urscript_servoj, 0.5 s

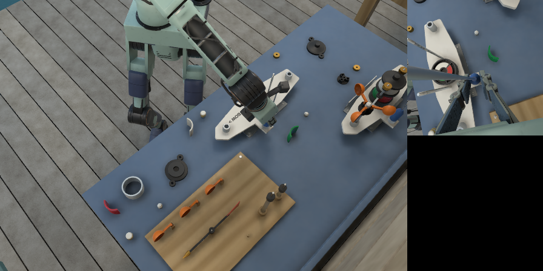R joints -11 46 41 93 -4 50 -92, 357 425 103, -30 31 -90, 69 73 2, 23. Torso joints 379. Base. Camera 926 316 1004, -46 -8 -88, -17 99 0
servoj([-0.1957, 0.8026, 0.7203, 1.6270, -0.0644, 0.8725, -1.5991])
rq_move(212)
set_torso([0.379])
set_base([0.000, 0.000, 0.0000])

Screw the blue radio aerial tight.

servoj([-0.4428, 0.4937, 0.4236, 2.0282, 0.1696, 0.2933, -0.7593])
rq_move(232)
set_base([0.000, 0.000, 0.0002])
